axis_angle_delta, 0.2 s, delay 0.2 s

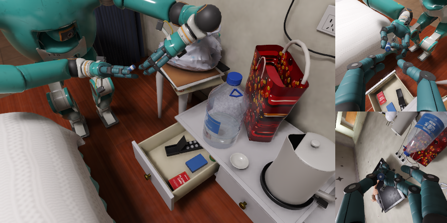R 514 157 676, 75 65 11, -47 64 -60, 25, tips 0 -31 147, 12 29 147, -12 -8 135. L 547 204 703, -34 -72 -60, -81 55 -20, 27, tips 0 23 145, 12 -22 146, -12 -22 146. Camera 1076 -22 1086, -60 34 -72, 51 86 -2

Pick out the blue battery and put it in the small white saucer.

right position: 0.0 0.0 0.0; gripper: 0.9; thumb: 0.0 1.1 -0.2; index: 0.0 0.0 0.0; middle: 0.0 -1.2 -0.9
left position: -0.7 -1.9 1.8; rotation: -0.92 0.31 -0.25 2.8; gripper: 2.8; thumb: 0.0 0.0 0.0; index: 0.0 0.0 0.0
